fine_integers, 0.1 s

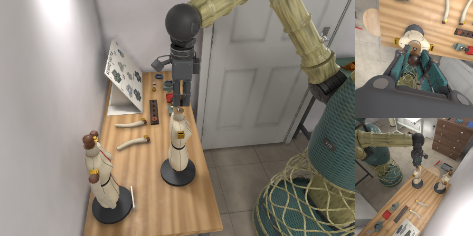R 785 -128 1177, 0 -1 -100, -26 -97 0, 26. Base. Camera 953 426 1614, -20 -71 -67, -96 27 0
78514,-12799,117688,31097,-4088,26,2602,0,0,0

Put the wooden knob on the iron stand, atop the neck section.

79246,-12974,116721,31099,-4086,50,1481,-2,0,-3
